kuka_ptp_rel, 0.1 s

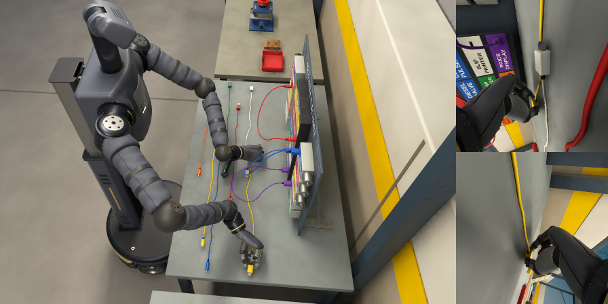R joints 70 53 -119 89 12 -79 66, 519 -502 16, -12 -81 -57, 99 -14 0, 5, tips 15 33 124, 16 62 125, 6 44 69, -10 40 61, -21 40 55. L joints 56 0 -99 69 0 -93 46, 575 28 16, 29 76 -58, -93 36 0, 5, tips 15 -33 124, 16 -61 125, 7 -44 69, -9 -40 61, -21 -39 55. Torso joints 737. Base. Camera 435 -960 1260, 0 62 -78, 100 -1 0

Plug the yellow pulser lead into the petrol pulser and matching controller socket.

R: PTP_REL {A1 0.81, A2 0.70, A3 0.19, A4 1.59, A5 -0.09, A6 -0.54, A7 -0.89}
R: GRIP(0.0)
L: PTP_REL {A1 0.46, A2 0.34, A3 0.23, A4 1.31, A5 0.11, A6 -0.47, A7 -0.58}
L: GRIP(0.0)
